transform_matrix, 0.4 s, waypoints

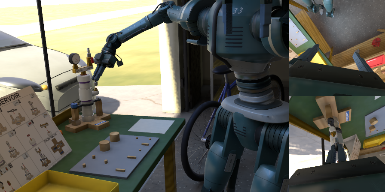R 335 -654 212, 63 24 -74, -35 94 1, 9. L 300 292 481, 0 0 -100, 0 100 0, 110. Base. Camera 932 961 579, -45 -85 -26, -88 48 -6
right matrix: -0.700 -0.346 0.625 0.335 -0.250 0.938 0.239 -0.654 -0.669 0.011 -0.743 0.212; gripper: 0.009
left matrix: -1.000 -0.002 0.001 0.300 -0.002 1.000 -0.001 0.292 -0.001 -0.001 -1.000 0.481; gripper: 0.110
base: 0.000 0.000 0.000

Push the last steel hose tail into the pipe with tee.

right matrix: -0.700 -0.347 0.625 0.337 -0.251 0.938 0.240 -0.657 -0.669 0.011 -0.743 0.203; gripper: 0.001
left matrix: -1.000 -0.002 0.001 0.300 -0.002 1.000 -0.001 0.292 -0.001 -0.001 -1.000 0.482
